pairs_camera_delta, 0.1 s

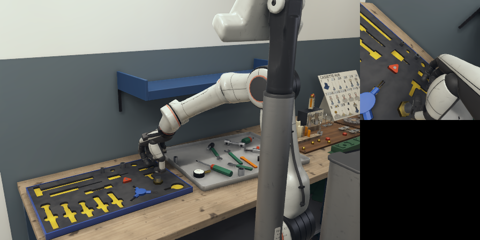R -107 193 1310, 3 94 35, -60 -26 76, 27, tips 23 33 154, 24 100 157, 9 62 105, -14 57 92, -31 56 83. Base. Camera 1436, -1 -96 -29

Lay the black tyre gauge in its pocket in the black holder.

position x=+46 y=-4 z=+11 rotation rx=-1.9 ry=-2.0 rz=+1.2 grip=+1 thumb thumb_x=+0 thumb_y=+0 thumb_z=+0 index index_x=+0 index_y=+0 index_z=+0 middle middle_x=+0 middle_y=+0 middle_z=+0 ring ring_x=+0 ring_y=+0 ring_z=+2 little little_x=+0 little_y=+0 little_z=+1
